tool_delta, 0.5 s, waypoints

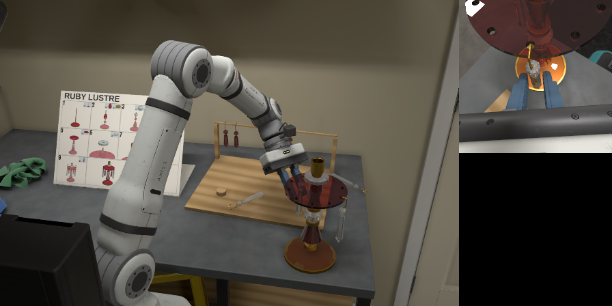R 159 647 944, 33 72 -61, -87 -1 -48, 20. Camera 1607, -1 49 87, 100 2 0

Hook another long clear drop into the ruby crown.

R499501476499499501504
